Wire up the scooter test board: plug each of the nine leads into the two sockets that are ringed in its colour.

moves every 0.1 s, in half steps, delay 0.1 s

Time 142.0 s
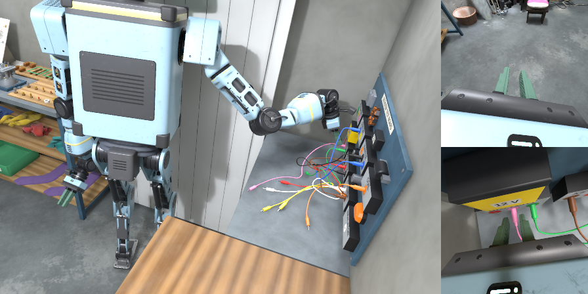C536 R648672522549586486476498403022e555639488 L349774497466555424416519551022e360667540

R418466494500432500500
R407478490500428500500
R400488490500428500500
R397494489500428500500
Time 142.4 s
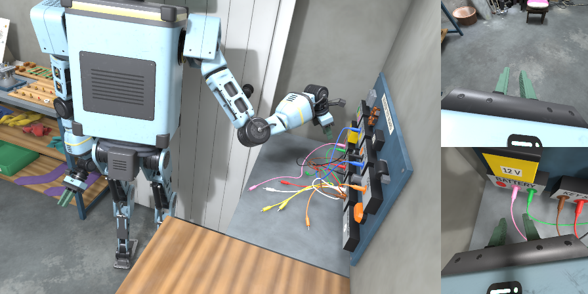C536 R629665520549586511526498403034e540641470 L349774497466555424416519551022e360667540

R391498488501430502500
R388502486501432502500
R388508484501432502500
R390514480501430502500
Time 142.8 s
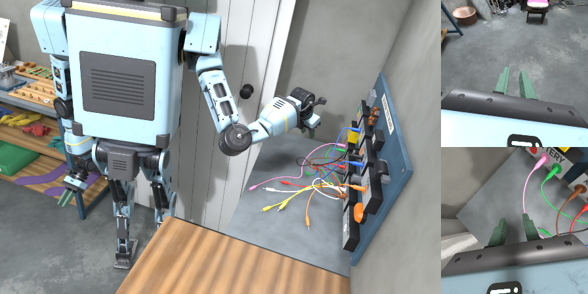C536 R605664517536586535570499429034e522638456 L349774497466555424416519551022e360667540

R392520476500430500500
R396526471500430500500
R403530466501428502500
R406536461501426502500
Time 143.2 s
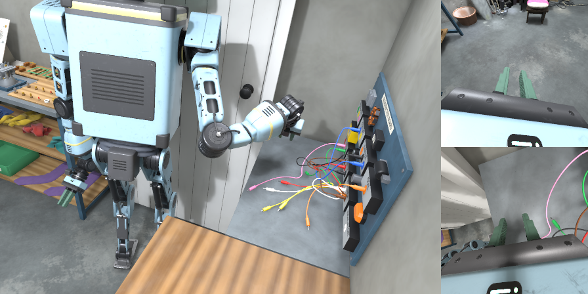C536 R582669512514586549596499474034e507632447 L349774497466555424416519551022e360667540

R412540455501426502500
R423540449498426501500e479482488
R432536445498424501500e488504501
R438534441500422500500e497500500
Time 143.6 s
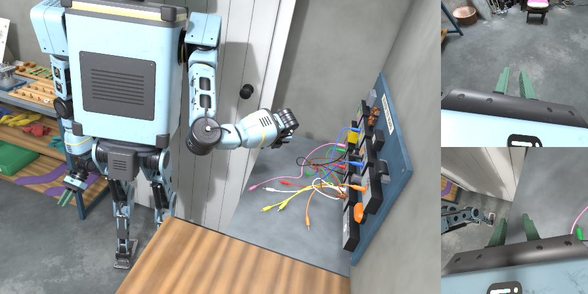C536 R564677501485586549596500529034e502628444 L349774497466555424416519551022e360667540

R448532436500422500500e513482491
R458526434498422501500e526468484
R469520431500420500500e533464484
R479514429500420500500e537464486
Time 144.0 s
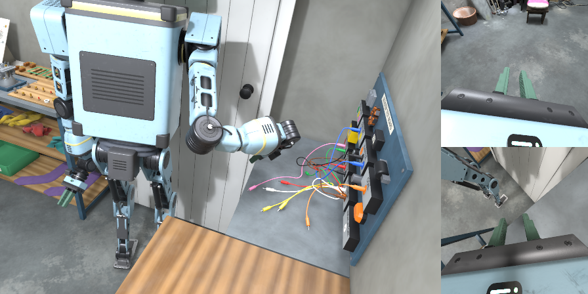C536 R553683487460585533563500577034e506623441 L349774497466555424416519551022e360667540

R491508428500420500500e538464488
R499504430500422500500
R503504439499430498500
R505506452499442498500
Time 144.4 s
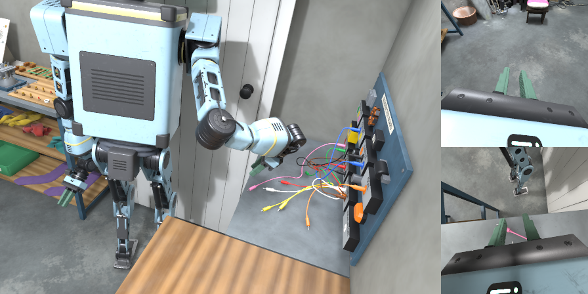C536 R551684472448585505510499600034e513615439 L349774497466555424416519551022e360667540

R505510472500464500500
R502514486500482500500
hold
hold
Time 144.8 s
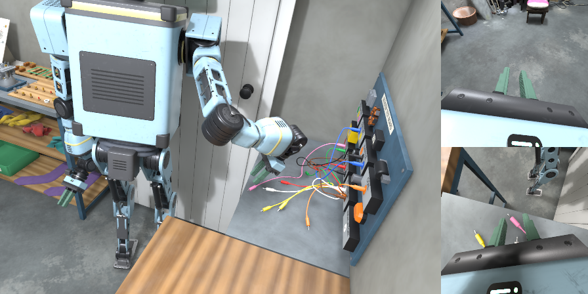C536 R552687466448585493485499599034e516613439 L349774497466555424416519551022e360667540

R501500502500500500500
hold
R501506502
R503518500500500503500
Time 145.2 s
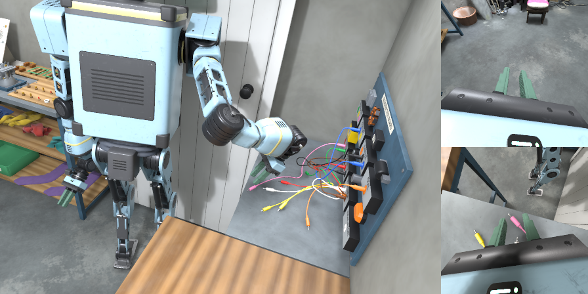C536 R552687466448585493485499599034e516613439 L349774497466555424416519551022e360667540

R503530500498500504500
R503540500
R503540500
R501530502500500500500
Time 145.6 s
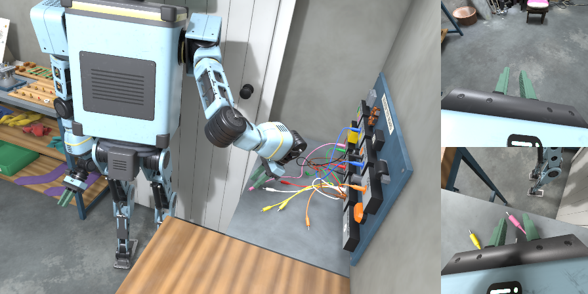C536 R553694466446584492485500599034e519617441 L349774497466555424416519551022e360667540

R500518500
hold
hold
R500500500500500500466
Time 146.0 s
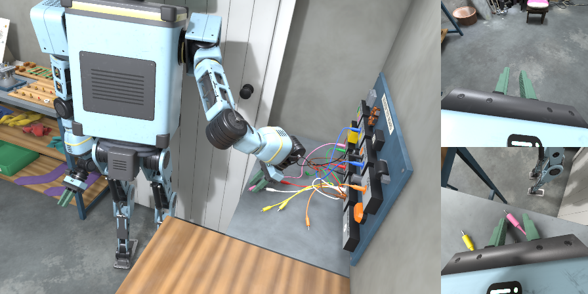C536 R553697466446584492485500599034e519618442 L349774497466555424416519551022e360667540

hold
hold
hold
hold
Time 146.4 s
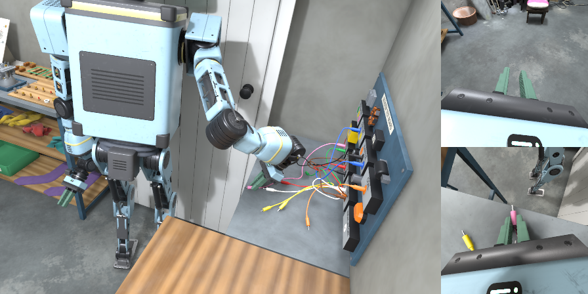C536 R553697466446584492485500599010e519618442 L349774497466555424416519551022e360667540

hold
R501484502
R502462503
R506432513500502500500e498476490
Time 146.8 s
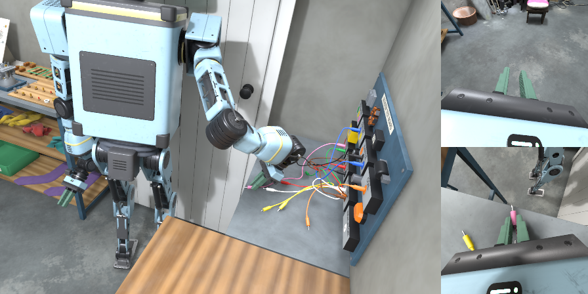C536 R553695466447584492485500599010e519616441 L349774497466555424416519551022e360667540

R512410524500510500500e500472490
R520402535498528501500e507476493
R527404549500546503500
R533418557501560502500
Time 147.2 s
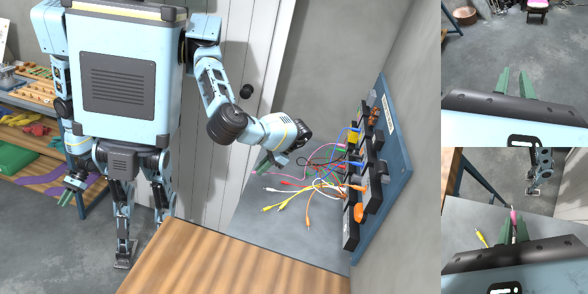C536 R556676472446584499500501600010e520612439 L349774497466555424416519551022e360667540

R534432559501568502500
R533446557501574502500
R533456557500576500500
R534462555500576500500
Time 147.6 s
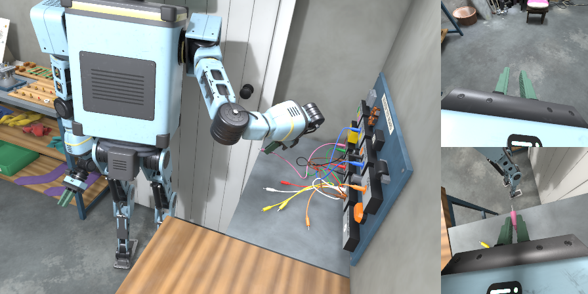C536 R564662485453584526549501587010e519614440 L349774497466555424416519551022e360667540

R533466550503576500500
R533468547503576500500
R533470547500576500500e474540511
R535474546500576500500e477546516
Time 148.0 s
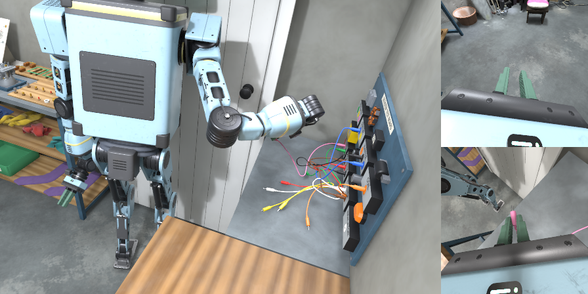C536 R571654496474584547589501546010e515619441 L349774497466555424416519551022e360667540

R536476543500576500500e479540515
R536478543500576500500e483548522
R537478542500576500500e495544523
R539478541502576499500e504528519
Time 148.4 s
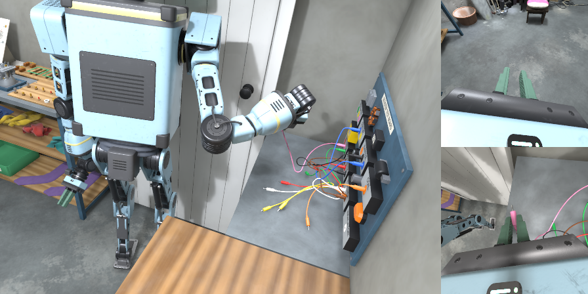C536 R579649506504585553600501490010e512628445 L349774497466555424416519551022e360667540

R542478542502576499500e515518514
R543480540501576502500e533516519
R547480538501576502500e551514523
R549480539500576500500e567512529
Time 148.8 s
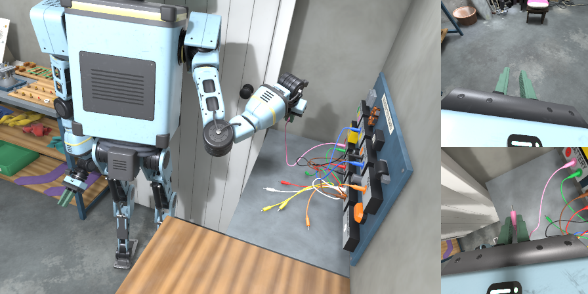C536 R588645515532585541578500438010e519632450 L349774497466555424416519551022e359667540

R555478537502576499500e586500535
R560478533500576500500e601484539 Le500500500
R566478527500576500500e606482550
R574480519500574500500e605474558
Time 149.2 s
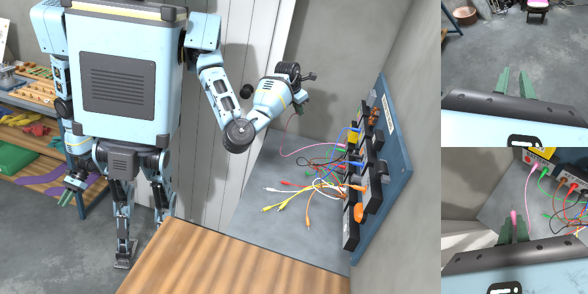C536 R601640522550585516532499405010e540630459 L349774497466555424416519551022e360667540

R583478507502570499500e597452551
R595480492502566499500e583448544
R600484476499556498500e564460543
R597492464499538498500e542472532
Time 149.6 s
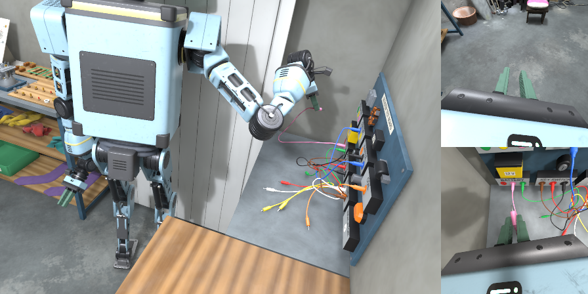C536 R620636522552585489481499402010e558621470 L349774497466555424416519551022e360667540

R588498458500520500500
R576500461
R562502471
R545504480
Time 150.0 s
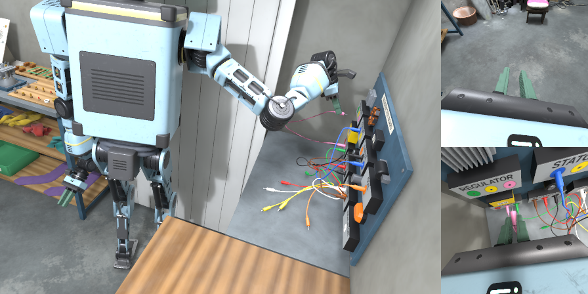C536 R639635515550585481468498405010e563617474 L349774497466555424416519551022e360667540

R528504488
R513502494
hold
hold
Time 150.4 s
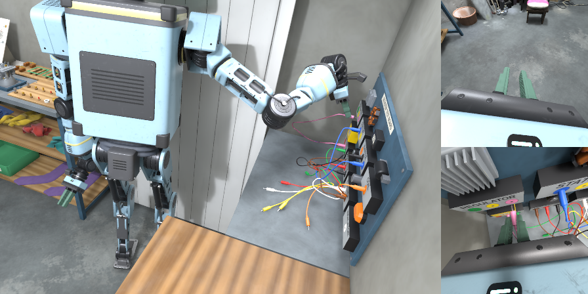C536 R644636512550584482468498405010e563616474 L349774497466555424416519551022e360667540

hold
hold
hold
hold
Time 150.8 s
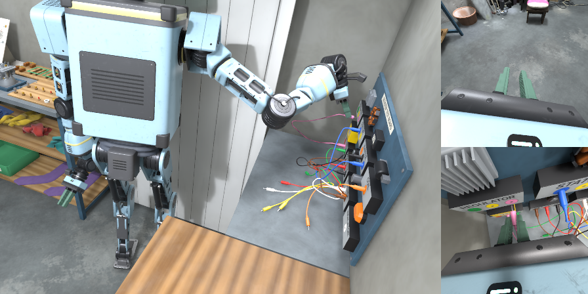C536 R644636512550584482468498405010e563617474 L349774497466555424416519551022e360667540

hold
hold
hold
R502500499500502500500
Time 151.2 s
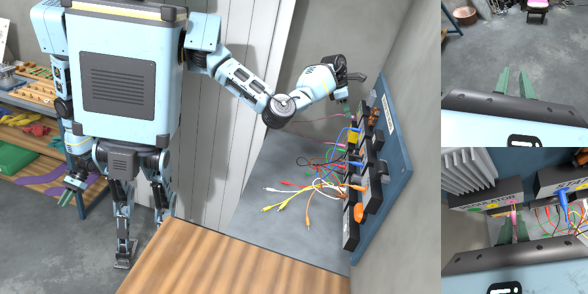C536 R644636512550584482468498405010e563617474 L349774497466555424416519551022e360667540

R508500497
R509500496
R509500496
R509500496
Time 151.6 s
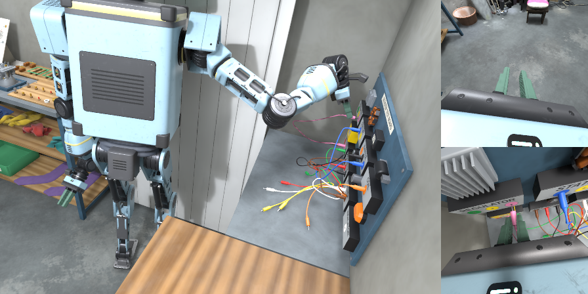C536 R645636512550585481468498405010e564616475 L349774497466555424416519551022e360667540

R512500496
R512502496
R512502496
R514502495
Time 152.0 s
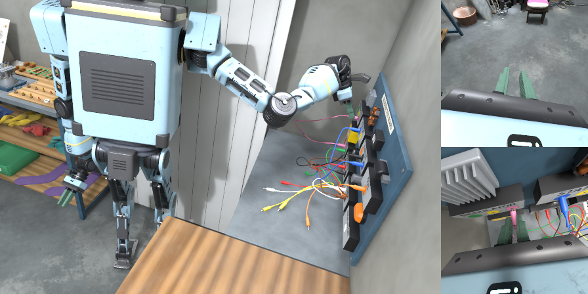C536 R647636511550585481467498405010e564616475 L349774497466555424416519551022e360667540

R514502495
R517502496
R518502495
R518502495
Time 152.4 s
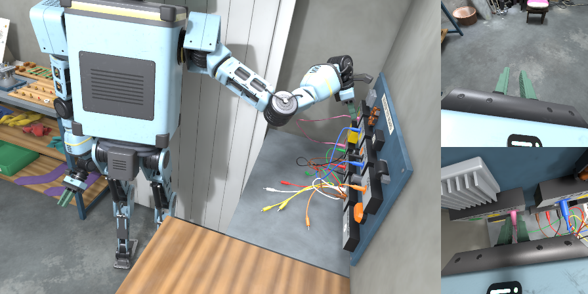C536 R649636510549585481467498405010e565615476 L349774497466555424416519551022e360667540

R521502492
R526502492499500496500
R506504498500500500500
hold
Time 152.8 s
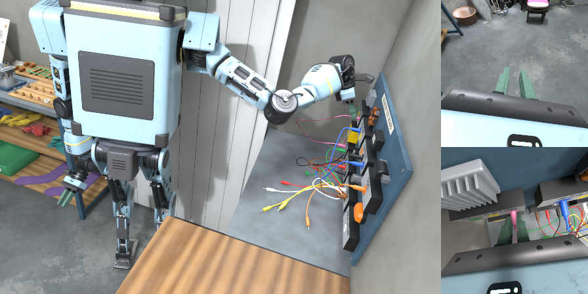C536 R649636510547586482467498405010e566615477 L348774497466555424416519551022e360667540

hold
hold
hold
R502504499
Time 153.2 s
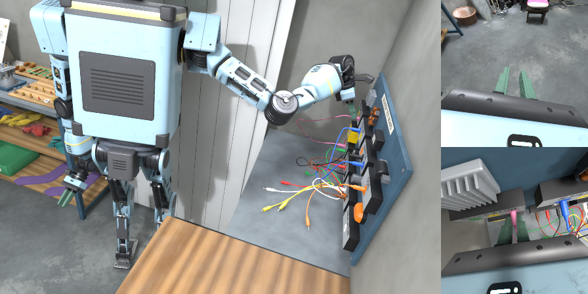C536 R649636510548586482468498405010e566615477 L349774497466555424416519551022e360667540

R500504500
R497504500
hold
hold
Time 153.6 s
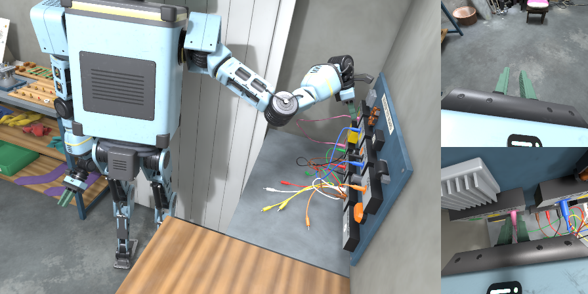C536 R649636510549585482468498405010e565615476 L349774497466555424416519551022e360667540

R500500500500500500500
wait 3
R500500500500500500512
hold
hold
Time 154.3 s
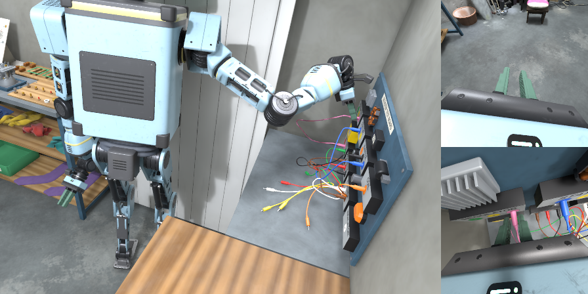C536 R649636511549585482468498405022e565615476 L349774497466555424416519551022e360667540

hold
R496496501
R485486503500500503500
R471470504500498503500
R450452501501494502500
